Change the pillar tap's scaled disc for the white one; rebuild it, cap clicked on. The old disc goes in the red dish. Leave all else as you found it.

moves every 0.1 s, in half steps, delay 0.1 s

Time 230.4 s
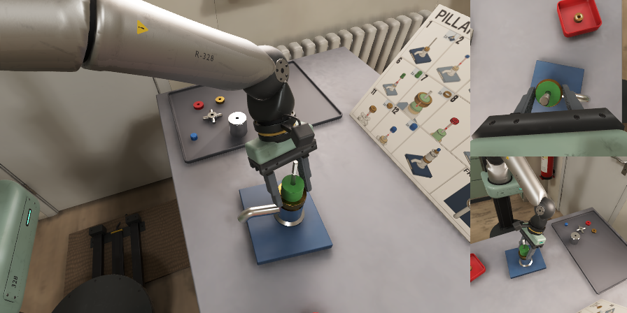C550 R518611313513590458405500470054e440518296

R496502501500596500500
R496502501500596500500
R496502501500596500500
R497502503500594500500
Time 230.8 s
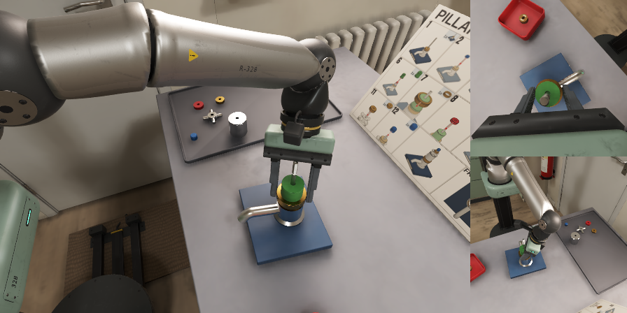C550 R517611313482590460409500542054e448534301

R497502503500592500500
R497502503500576500500
R499502502500554500500
R499502502500530500500
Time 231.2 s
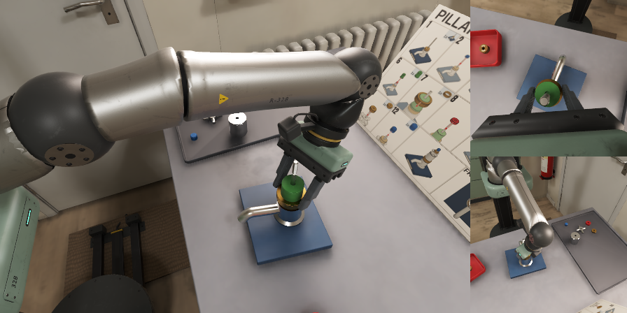C550 R516611313463590476445500584054e452548300

hold
hold
R500504500500500500515
hold
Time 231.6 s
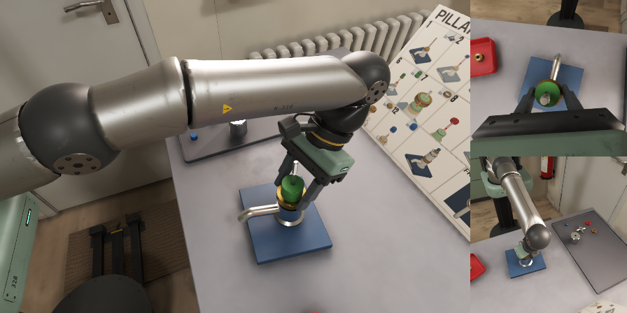C550 R516611313462590477449500586063e453548300

hold
R500498500
R500498500500496500500
R502498501500478500500
